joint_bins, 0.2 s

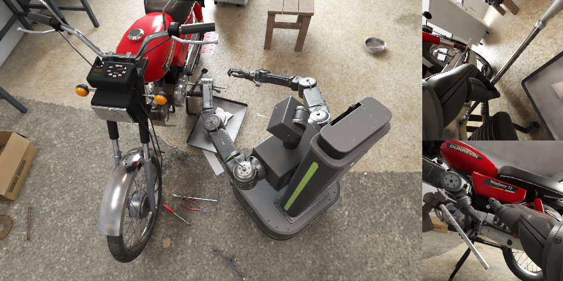R joints 64 42 -83 60 23 42 76, 666 -155 296, 32 84 -44, 57 20 80, 0, tips 54 80 67, 20 68 88, 4 71 94, -11 66 89, -27 58 77. L joints 80 -4 -80 29 68 -42 -14, 738 -18 256, 26 16 -95, -71 70 -7, 0, tips 7 -38 104, 16 -31 100, 6 -38 52, -8 -36 47, -19 -35 43. Torso joints 39. Base. Camera -215 487 1551, 43 -22 -88, -57 -82 -7

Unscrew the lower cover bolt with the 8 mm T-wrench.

121 118 131 119 136 130 133 0 128 128 128 128 128 128 128 128 128 128 128 128 128 128 128 128 128 128 128 128 128 128 0 132 110 109 133 142 107 128 128 128 128 128 128 129 129 129 128 128 128 128
